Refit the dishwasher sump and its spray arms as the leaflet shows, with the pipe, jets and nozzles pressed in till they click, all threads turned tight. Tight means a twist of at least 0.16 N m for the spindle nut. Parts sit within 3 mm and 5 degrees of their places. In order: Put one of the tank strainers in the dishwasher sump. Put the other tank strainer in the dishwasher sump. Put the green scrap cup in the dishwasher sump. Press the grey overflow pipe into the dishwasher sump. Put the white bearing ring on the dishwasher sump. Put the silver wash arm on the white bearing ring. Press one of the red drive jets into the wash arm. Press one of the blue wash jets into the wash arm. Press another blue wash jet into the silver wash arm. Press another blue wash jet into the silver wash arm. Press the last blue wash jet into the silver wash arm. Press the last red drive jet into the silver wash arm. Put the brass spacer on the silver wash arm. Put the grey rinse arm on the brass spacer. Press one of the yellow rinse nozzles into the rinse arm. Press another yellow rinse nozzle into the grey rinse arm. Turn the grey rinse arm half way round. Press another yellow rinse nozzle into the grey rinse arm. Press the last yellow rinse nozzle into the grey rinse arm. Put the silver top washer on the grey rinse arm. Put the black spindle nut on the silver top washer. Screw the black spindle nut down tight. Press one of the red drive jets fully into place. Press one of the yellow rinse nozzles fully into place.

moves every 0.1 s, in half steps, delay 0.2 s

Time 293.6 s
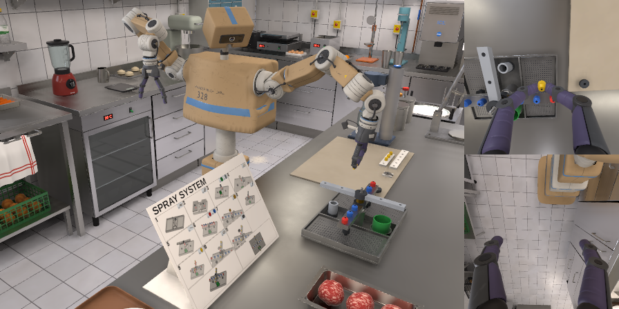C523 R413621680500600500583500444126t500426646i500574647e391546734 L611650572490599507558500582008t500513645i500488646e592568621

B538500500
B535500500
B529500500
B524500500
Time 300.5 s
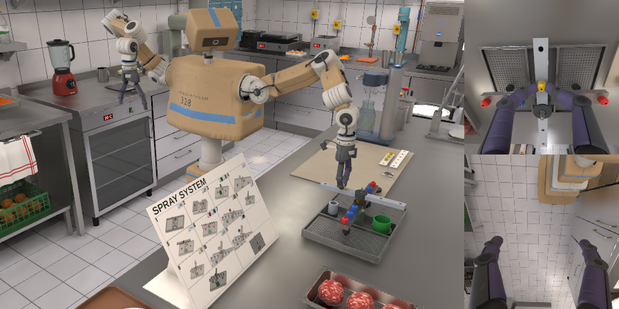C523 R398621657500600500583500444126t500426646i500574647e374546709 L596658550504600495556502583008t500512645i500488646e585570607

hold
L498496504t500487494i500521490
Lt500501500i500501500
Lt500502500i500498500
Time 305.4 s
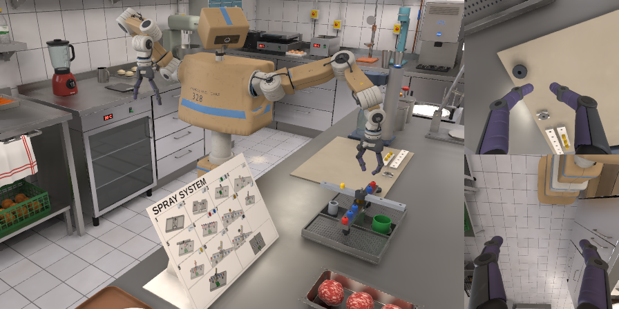C523 R411621678500600500583500444126t500426646i500574647e386546727 L640672612508599507435500576027t500522646i500479647e611577649

B430499499
B431499500
B433500500
B437500499
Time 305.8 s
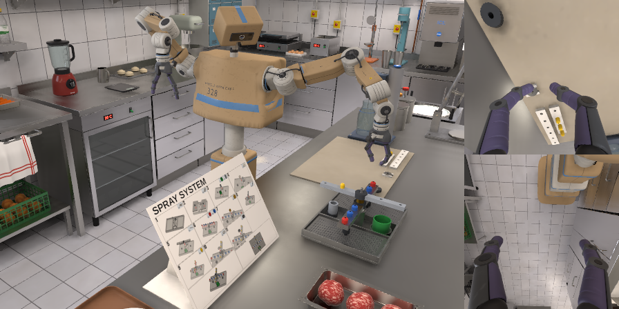C523 R428621702500600500582500443126t500426646i500574647e402546750 L656672635508599507435500576027t500522646i500479647e627577671

B442500499
B451499500
B459499500
B469500500
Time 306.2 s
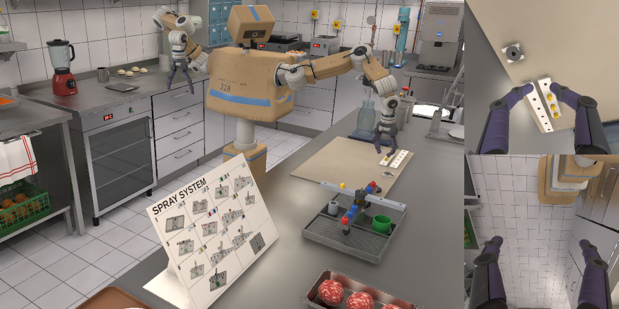C523 R442621723500600500582500443126t500426646i500574647e417546772 L670672656508599507435500576027t500522646i500479647e642577693

B481500500
B491500500
hold
hold
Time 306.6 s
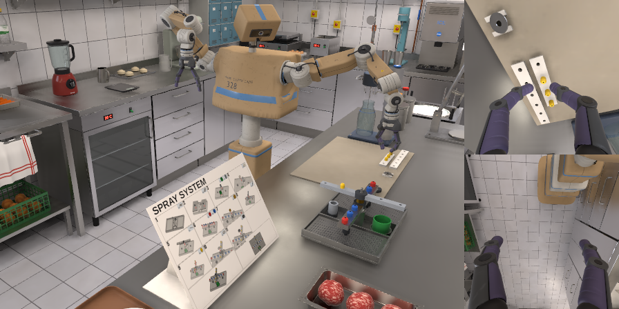C523 R449621733500600500582500443126t500426646i500574647e424546783 L677672666507600507435500576027t500522646i500479647e650577704

hold
hold
hold
L506508511
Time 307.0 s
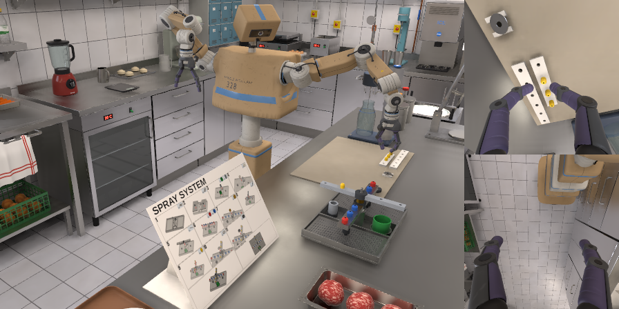C523 R448622732500600500582500443126t500426646i500574647e425546784 L676672665508599507435500576027t500522646i500479647e650577705

L510522517
L511532520
L508534516
L504532510
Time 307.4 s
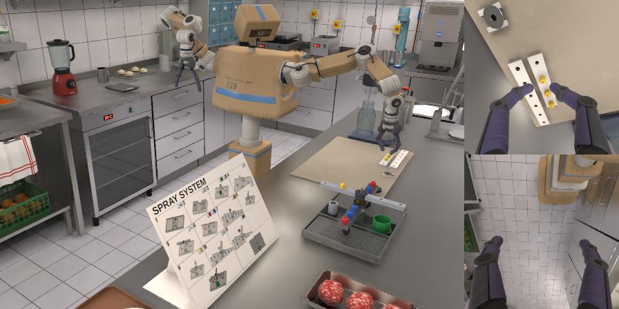C523 R448622732500600500582500443126t500426646i500574647e425546784 L678676668508599507435500576027t500522646i500479647e651578705

L500524504
L498520504498500499500
L499516502
L498510504
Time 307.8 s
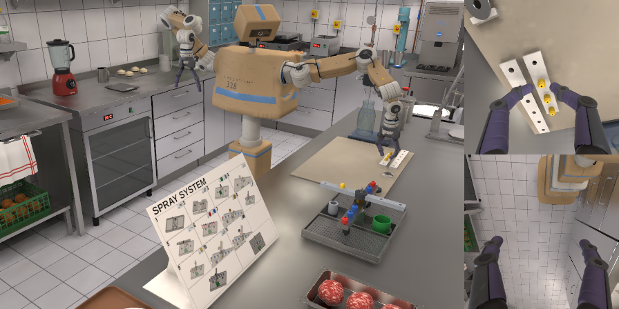C523 R448621732500600500582500443126t500426646i500574647e425546784 L679683669508599507435500576027t500522646i500479647e652582705

hold
hold
hold
hold
hold
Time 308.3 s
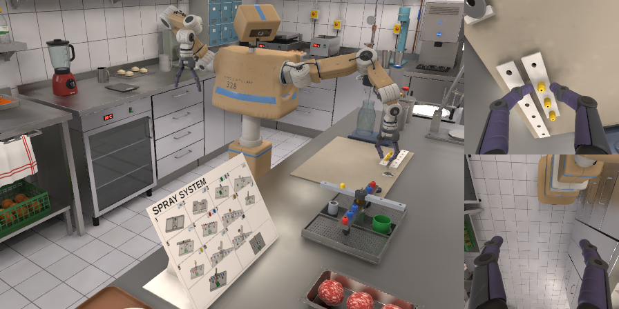C523 R448622732500600500582500443126t500426646i500574647e425546784 L679685669508600506435500576027t500522646i500479647e652583705

L501496503
hold
L500498504
hold
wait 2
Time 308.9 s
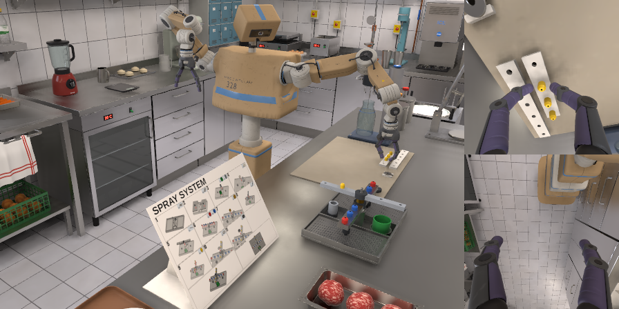C523 R448622732500600500582500443126t500426646i500574647e425546784 L679685669508599506435500576027t500522646i500479647e652583705

Lt500495500i500505500
hold
Lt500495500i500505500
Lt500495500i500505500
Lt500495500i500505500
Lt500495500i500505500
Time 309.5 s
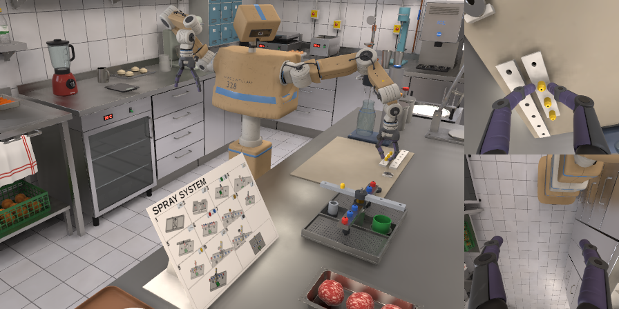C523 R448622732500600500582500443126t500426646i500574647e425546784 L679685669508600506435500576018t500517646i500483647e652583705

Lt500496499i500505498
Lt500489495i500517492
Lt500482490i500528485
Lt500479489i500530483
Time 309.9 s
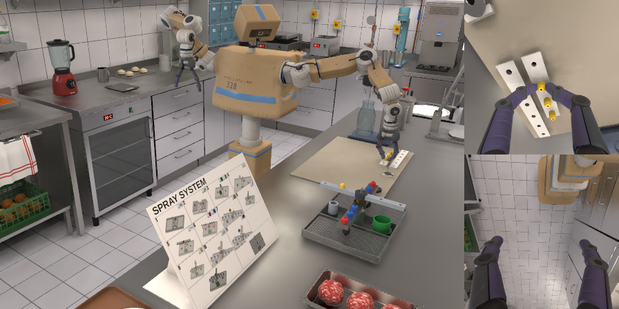C523 R448622732500600500582500443126t500426646i500574647e425546784 L679685669508600506435500576012t500514647i500485647e652583705

L499494502i500530483
L499488502
L498482504
L498478504500502500500
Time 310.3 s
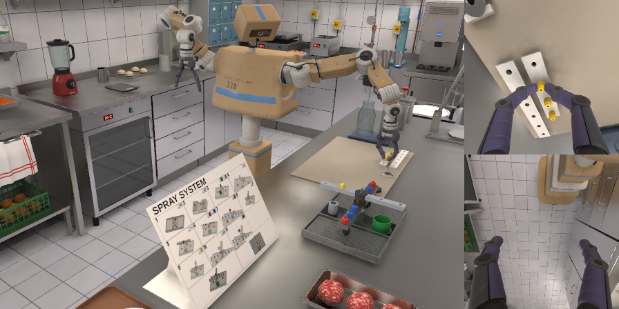C523 R448622732500600500582500443126t500426646i500574647e425546784 L679685669508599506435500576009t500512645i500487646e652583705

L496466500499504502500
L489454495501510503500
L469446480502528505500
L448444465504548510500
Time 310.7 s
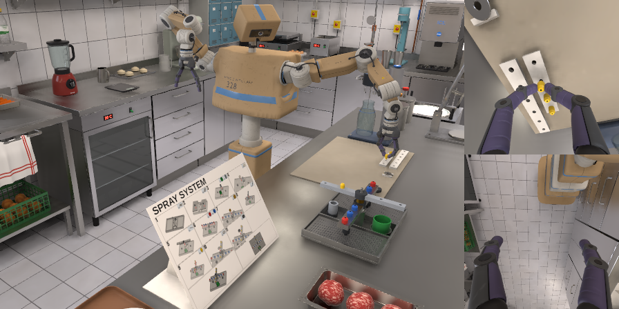C523 R448622732500600500582500443126t500426646i500574647e425546784 L679680669507600506436500577009t500512645i500487646e651581706

L432446454503562512500
L425448447503570514500
L423446446502572516500
L423448446500570515500
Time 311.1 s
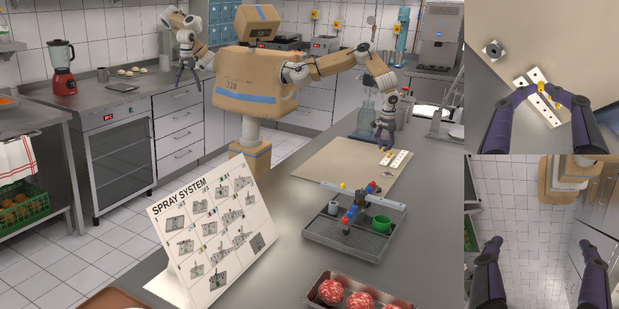C523 R448622732500600500582500443126t500426646i500574647e425546784 L669669662504600507463495593008t500512645i500487646e648574703

L422448448497570516500
L422448448497570516500
L431452453498564514500
L440458457496556514500
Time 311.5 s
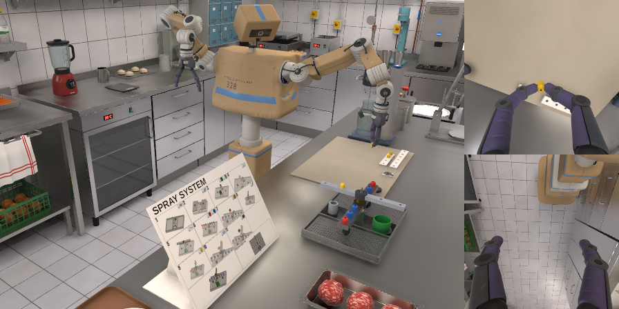C523 R448622732500600500582500443126t500426646i500574647e425546784 L652659650497600507515494599008t500512645i500487646e643569696

L455468468495542511500
L471478481497528507500
L485488494498514504500
hold
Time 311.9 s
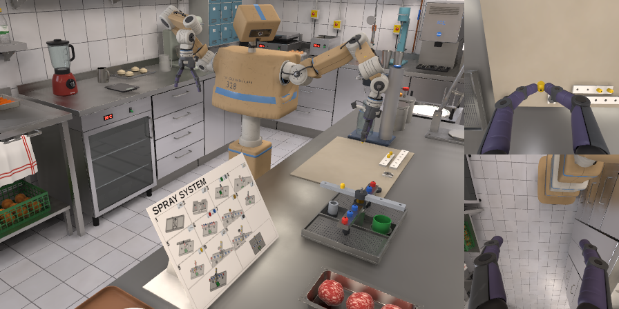C523 R448622732500600500582500443126t500426646i500574647e425546784 L639650640491599508554498584008t500512645i500487646e637565688

hold
hold
hold
B504500500
B510500500
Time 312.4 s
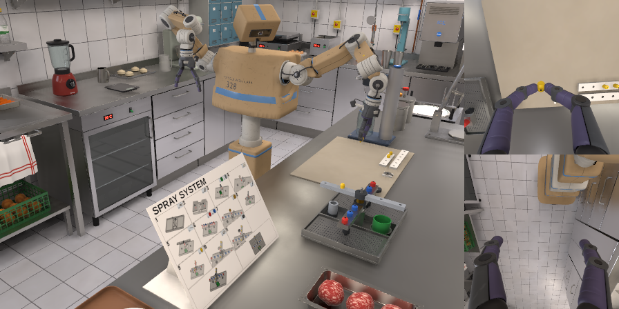C523 R448621732500600500582500443126t500426646i500574647e425546784 L638649639490599508559500581008t500512645i500487646e636564687

B516500500
B522500500
B527500500
B531501500
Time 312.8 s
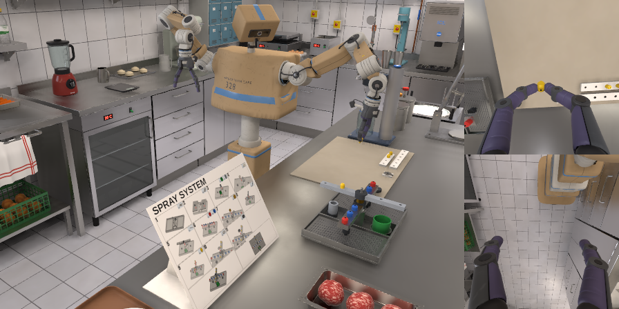C523 R446621730500600500582500443126t500426646i500574647e423546781 L636649636490599508559500581008t500512645i500487646e634564684

B536501500
B539500500
B543500501
B546501501
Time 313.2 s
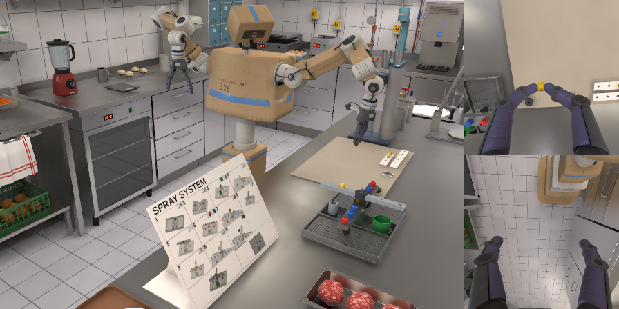C523 R439621719500600500582500443126t500426646i500574647e416546770 L628649625490599508559500581008t500512645i500487646e627564673

B548501500
B550500500
B552500500
B553501500
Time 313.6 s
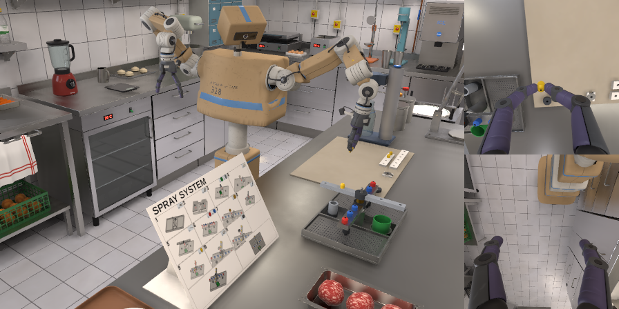C523 R428622703500600500582500443126t500426646i500574647e405546754 L618649610490599508559500581008t500512645i500487646e616564658

B551501500
B551500500
B549500500
B548501500
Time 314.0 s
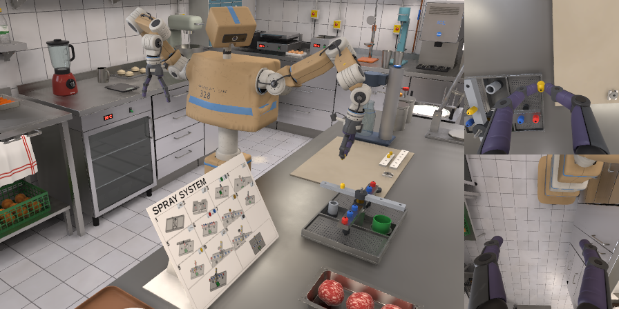C523 R416622684500600500582500443126t500426646i500574647e393546736 L606649592490599508559500581008t500512645i500487646e604564640

B545501500
B541500500
B538500501
B534501501
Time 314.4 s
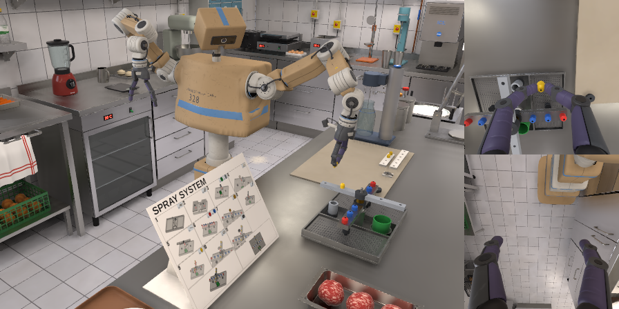C523 R405622668500600500582500443126t500426646i500574647e382546720 L594649575490599508559500581008t500512645i500487646e593564623

B529501500
B524500500
B519500500
B513500500
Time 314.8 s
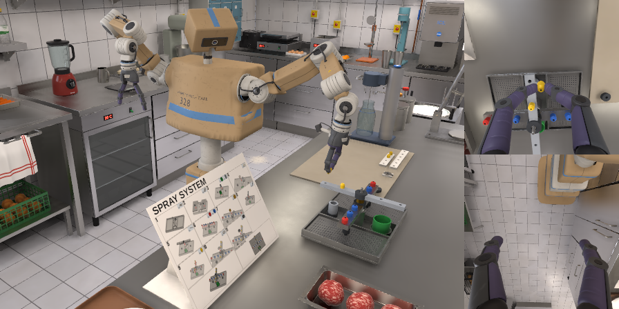C523 R397622656500600500582500443126t500426646i500574647e373546707 L586649563490599508559500581008t500512645i500487646e585564612

B508500500
hold
hold
hold
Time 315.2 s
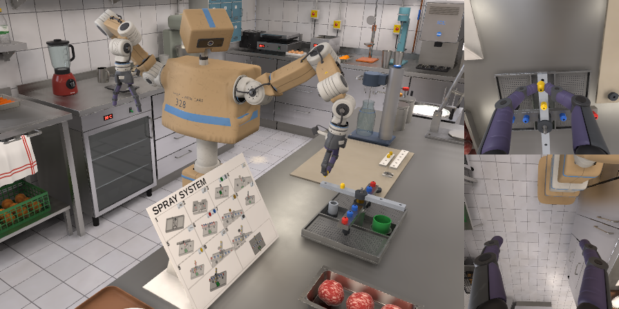C523 R393622651500600500583500444126t500426646i500574647e370546703 L583649558490599508558500581008t500512645i500487646e581564607

hold
hold
L499510506496498498500
L501520509493498497500
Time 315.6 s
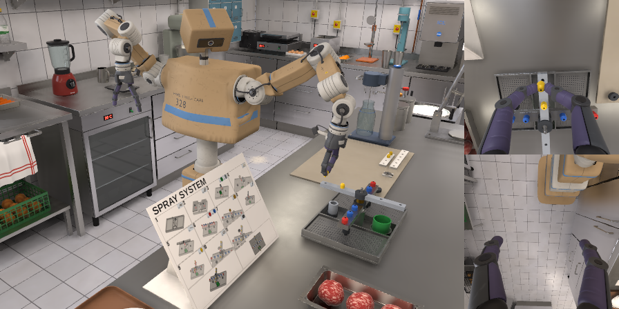C523 R394621651500600500583500443126t500426646i500574647e370546702 L583649558490599508558500581008t500512645i500487646e581564606

L501514509
hold
hold
hold
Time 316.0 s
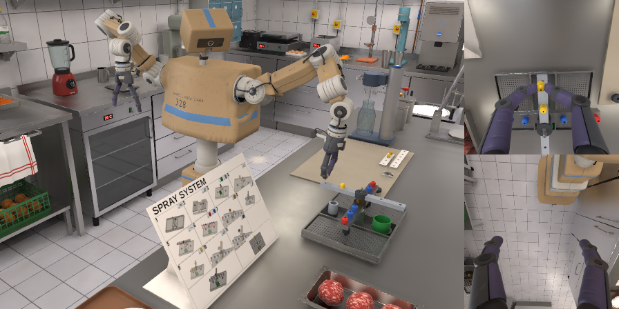C523 R394621651500600500583500443126t500426646i500574647e370546702 L583653559491599505558502582008t500512645i500487646e584566609

hold
hold
hold
L501504503501500503500t500476486i500536478
L504510502t500475486i500537477
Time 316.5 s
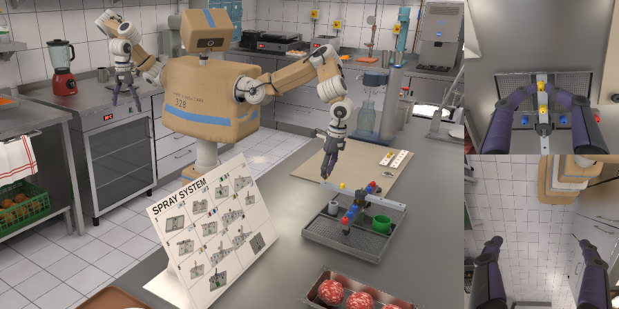C523 R393622651500600500583500444126t500426646i500574647e370546702 L583653559491599505558501582008t500512645i500487646e584566609

L504512502501500503500
L501510503
L500512504i500538476
L498512504
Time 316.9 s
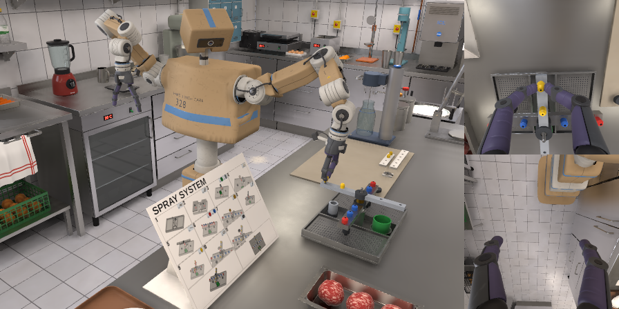C523 R393621650500600500583500444126t500426646i500574647e370546702 L584655559489599506558502582008t500511645i500487646e584567608

L498510504
L498506504
hold
L501500503
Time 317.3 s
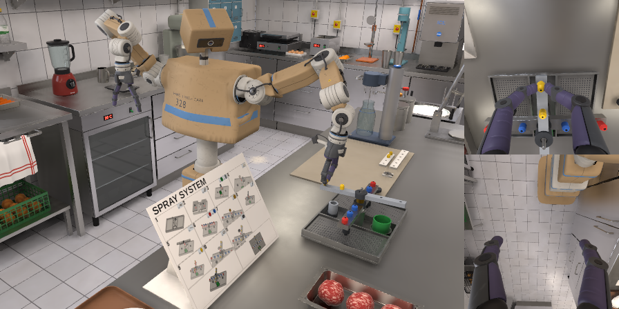C523 R393621651500600500583500444126t500426646i500574647e370546702 L584658559489599506558502582008t500511645i500487646e585569607

L504500502
L504500502
L504500502
L504500502499500497500
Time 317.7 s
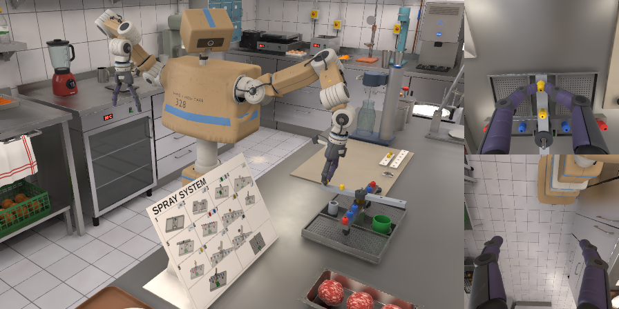C523 R393622651500600500583500444126t500426646i500574647e370546702 L584658558489599506558502582008t500511645i500487646e585569607

L500498504492500488500
L495498507484500476500
L492498509480498470500
L490500509478498469500
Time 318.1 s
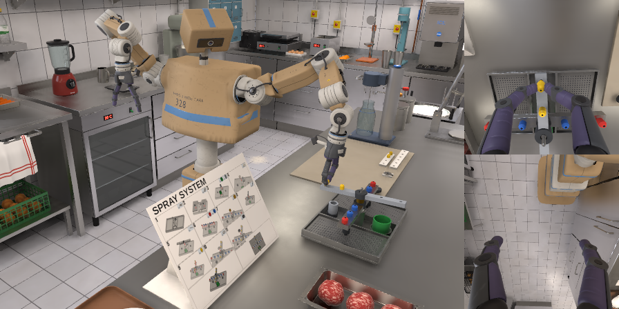C523 R393622650500600500583500444126t500426646i500574647e370546702 L585658558494600502558501581008t500511645i500487646e586569608

L490500509478500471500
L491500507479500472500
L495500507486500481500
L498502504
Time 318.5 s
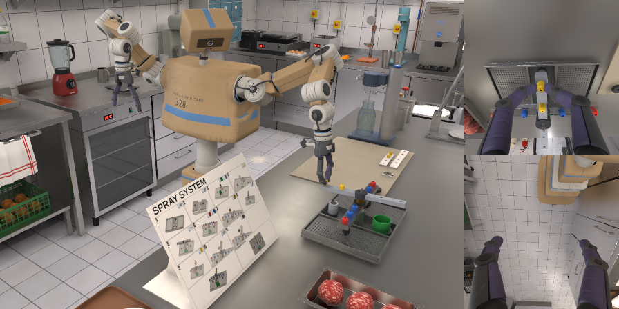C523 R393621651500600500583500444126t500426646i500574647e370546702 L583658559516598487558501582008t500511645i500487646e587566614

hold
L501500503
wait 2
L501500503501500503500
L501500503503500503500
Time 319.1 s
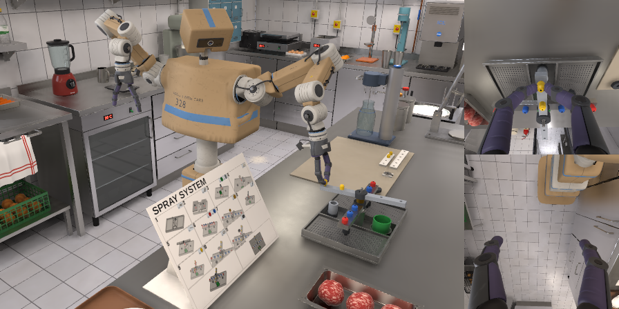C523 R393622651500600500583500444126t500426646i500574647e370546702 L583659559522596483558502582008t500511645i500487646e587566615

L501504503
L501508503
L501512503
L503514503
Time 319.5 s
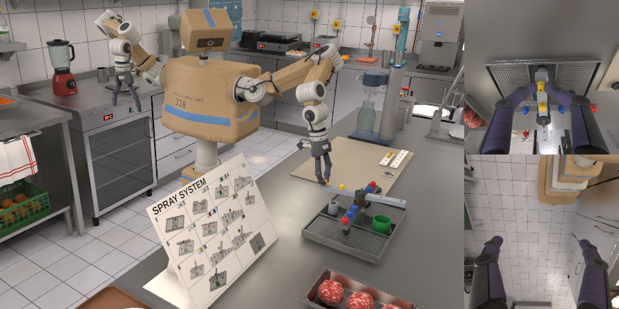C523 R393621651500600500583500444126t500426646i500574647e370546702 L583659559520597484558502582008t500511645i500487646e587566615

L503514503
L504516502
hold
hold
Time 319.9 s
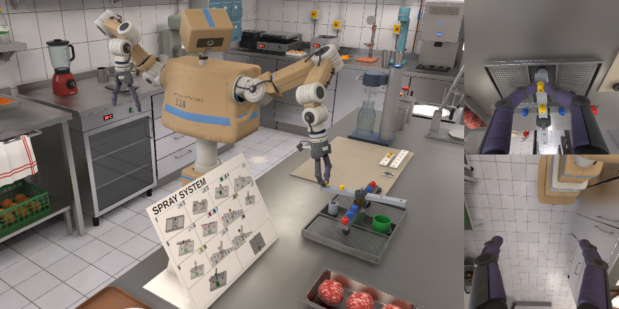C523 R393622651500600500583500443126t500426646i500574647e370546702 L583660559520597484558502582008t500511645i500487646e587567614

hold
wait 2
L501500503
L502488505501500503500
L503484503507500509500
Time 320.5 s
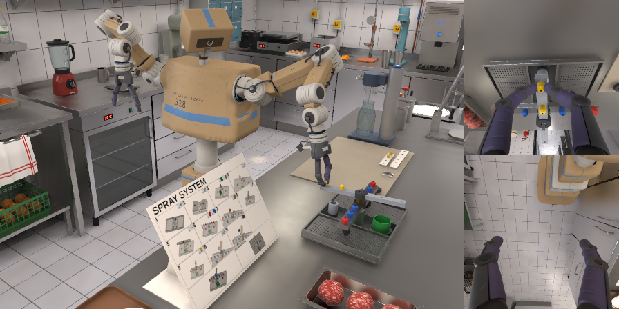C523 R393622651500600500583500444126t500426646i500574647e370546702 L583660559520597483558502582008t500512645i500487645e587567614

L503484503513500516500
L501488503510500513500
hold
hold
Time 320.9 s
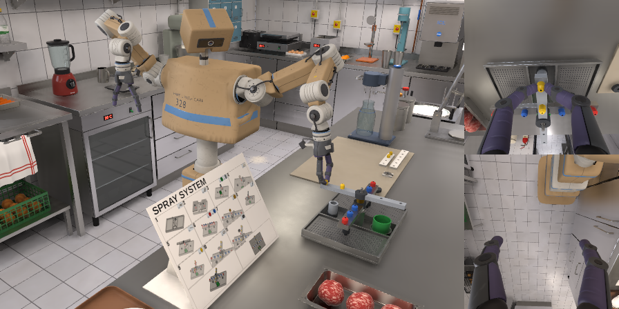C523 R394621650500600500583500444126t500426646i500574647e370546702 L583658559514598488558501582008t500512645i500487646e587566615

hold
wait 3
L497496503
hold
hold
